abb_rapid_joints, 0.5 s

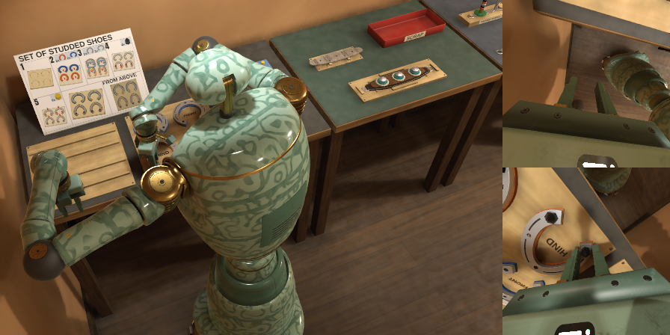R joints 108 -5 -116 92 -100 74 -148, 396 73 37, 0 0 -100, -64 77 0, 24. L joints 118 90 -109 128 127 -111 52, 343 400 125, 0 0 -100, -38 -93 1, 35. Torso joints 314. Base. Camera -628 595 1303, 46 -45 -77, -70 -71 -1
T_ROB_R: MoveAbsJ [108.4,-5.2,-115.9,91.9,-100.4,74.4,-148.5], vmax, fine, tool0;
T_ROB_R: g_MoveTo 23.5;
T_ROB_L: MoveAbsJ [118.4,90.4,-109.0,128.1,127.2,-111.2,51.5], vmax, fine, tool0;
T_ROB_L: g_MoveTo 34.7;
Set_torso [313.5];
Set_base [0.0,0.0,0.0];

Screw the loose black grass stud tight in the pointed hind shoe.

T_ROB_R: MoveAbsJ [108.3,-5.4,-116.0,91.6,-100.3,74.5,-148.7], vmax, fine, tool0;
T_ROB_R: g_MoveTo 8.5;
Set_base [0.1,0.1,0.0];
